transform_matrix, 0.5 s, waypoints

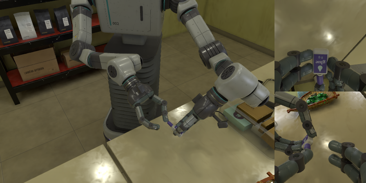R 706 259 91, 50 71 -49, 70 -67 -26, 22, tips 0 -19 144, 12 20 147, -12 20 147. L 717 325 79, 18 -57 -80, 86 -30 41, 18, tips 0 18 145, 12 -18 146, -12 -17 146. Camera 1200 300 610, -76 -18 -62, -22 98 -2
right matrix: 0.509 0.698 0.504 0.706 0.209 -0.669 0.714 0.259 0.835 -0.257 -0.486 0.091; gripper: 0.022; thumb: 0.000 -0.019 0.144; index: 0.012 0.020 0.147; middle: -0.012 0.020 0.147
left matrix: 0.473 0.862 0.184 0.717 0.766 -0.298 -0.570 0.325 -0.437 0.410 -0.801 0.079; gripper: 0.018; thumb: 0.000 0.018 0.145; index: 0.012 -0.018 0.146; middle: -0.012 -0.017 0.146

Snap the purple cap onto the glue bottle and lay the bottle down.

right matrix: 0.509 0.696 0.506 0.711 0.209 -0.671 0.712 0.267 0.835 -0.256 -0.487 0.087; gripper: 0.026; thumb: 0.000 -0.022 0.147
left matrix: 0.476 0.860 0.181 0.716 0.762 -0.301 -0.574 0.322 -0.439 0.412 -0.798 0.081; gripper: 0.003; thumb: 0.000 -0.002 0.136; index: 0.012 -0.003 0.140; middle: -0.012 -0.003 0.140
